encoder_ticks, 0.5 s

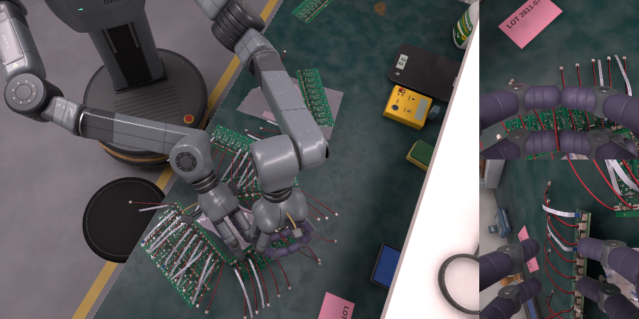R joints 76 1 -84 61 30 -52 -120, 902 179 85, 78 23 -59, -56 -16 -81, 36, tips 22 -28 176, 22 27 176, -22 27 176, -22 -28 176. L joints 83 19 -40 33 -138 79 -85, 945 264 151, 48 2 -88, 3 -100 -1, 0, tips 22 9 155, 22 -8 155, -22 -9 155, -22 8 155. Torso joints 439. Camera 1043 115 1006, -36 13 -92, 32 95 1
2909,2057,1096,2739,2394,1452,677,36,22,-28,176,22,27,176,-22,27,176,-22,-28,176,2992,2266,1590,2424,478,2945,1081,0,22,9,155,22,-8,155,-22,-9,155,-22,8,155,439

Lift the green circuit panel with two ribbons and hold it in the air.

2908,2056,1096,2735,2393,1456,677,36,22,-28,176,22,27,176,-22,27,176,-22,-29,176,2992,2265,1590,2423,478,2945,1081,0,22,7,155,22,-6,155,-22,-8,154,-22,7,155,439
